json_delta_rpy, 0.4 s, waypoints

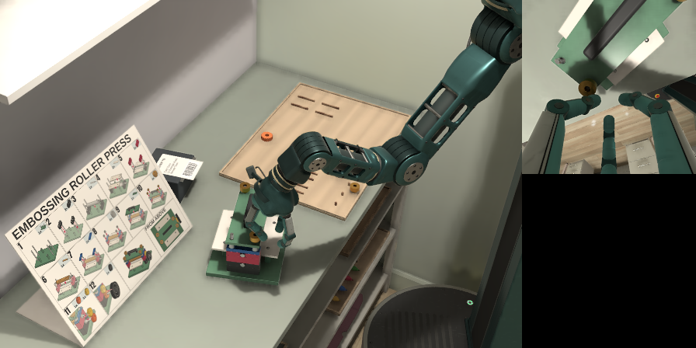R 529 261 142, 0 0 -100, -98 -19 0, 33, tips 0 -23 152, 22 13 152, -22 13 152. Base. Camera 451 1415 1303, 7 -76 -65, -99 -10 1

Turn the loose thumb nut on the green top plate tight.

{"arm": {"position": {"x": 32.4, "y": -1.0, "z": -0.5}, "rotation": {"roll": 0.1, "pitch": -0.2, "yaw": -0.2}, "grip": 0.23, "thumb": {"thumb_x": 0.0, "thumb_y": -3.6, "thumb_z": 0.7}, "index": {"index_x": -0.4, "index_y": -0.5, "index_z": -0.1}, "middle": {"middle_x": 0.6, "middle_y": -0.1, "middle_z": 0.0}}, "base": {"forward": 0.1, "left": 0.0, "turn_left": 0.0}}
